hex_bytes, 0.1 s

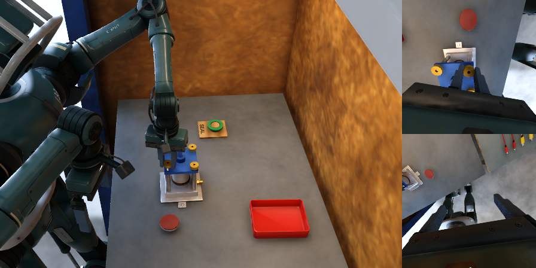R -205 740 627, 0 100 0, -17 0 -98, 110. L -81 952 962, 0 100 0, -98 0 19, 23. Base. Camera 1105, 1 66 75, 100 -2 0

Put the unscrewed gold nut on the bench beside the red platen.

80080080080080080000080480174C802802A7AFFE800800800
